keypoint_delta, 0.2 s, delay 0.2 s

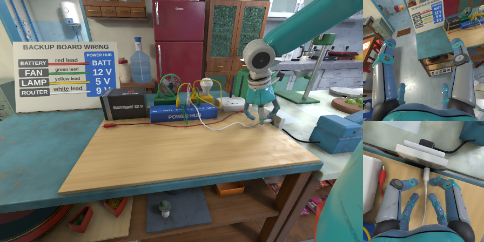R 276 233 473, 35 92 18, -27 28 -92, 34, tips 0 -24 123, 24 0 123, 0 24 123, -24 0 123. L -448 -157 -156, -15 50 85, 82 -42 39, 126, tips 0 73 123, 73 0 123, 0 -73 123, -73 0 123. Base. Head -44 28. Camera 272, 0 47 88, 100 0 0

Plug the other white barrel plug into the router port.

R509503504499504484502498507t500507498i492500497m500491497r509500497 L500500500 E501500
